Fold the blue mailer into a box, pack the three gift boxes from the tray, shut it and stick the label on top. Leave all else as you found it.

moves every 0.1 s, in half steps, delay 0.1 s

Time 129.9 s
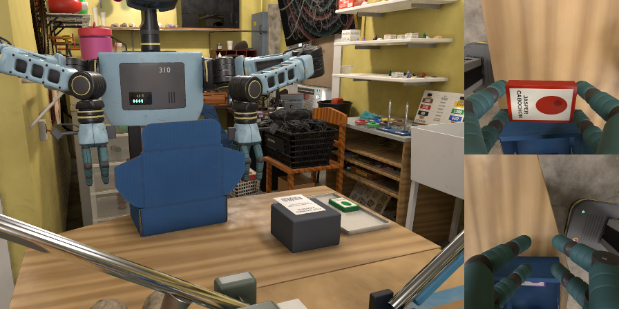C514 R417572482503600493463508592022t519481631i519519631m481519632r481481631e344496503 L506576508501600500535499406070t519543631i519457631m481456631r481543631e558506564

L369502455e428482379
L371502450e415486382
L372502448e408492390
L375506447499500502500e404500401
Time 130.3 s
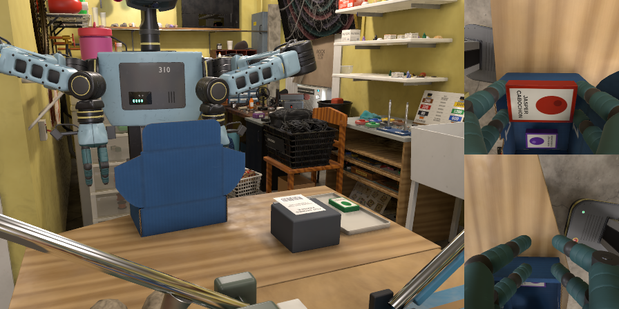C514 R417572481503600493463508592022t519481631i519519631m481519632r481481631e344496503 L485576500501600500540500408070t519543631i519457631m481456631r481543631e547503545

L382516450
L397526455
L430524470
hold
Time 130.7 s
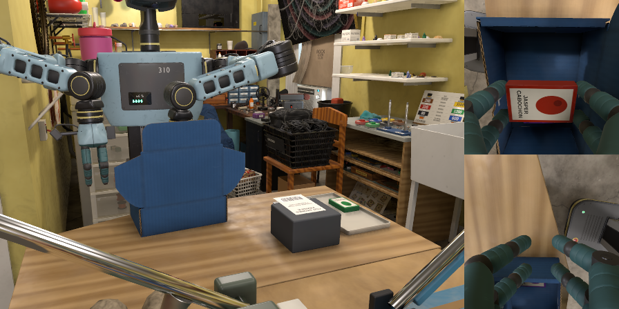C514 R417572481503600493463508592022t519481631i519519631m481519632r481481631e344496503 L467579492501600501540500408070t519543631i519457631m481456631r481543631e532503530

L486506496
hold
hold
hold
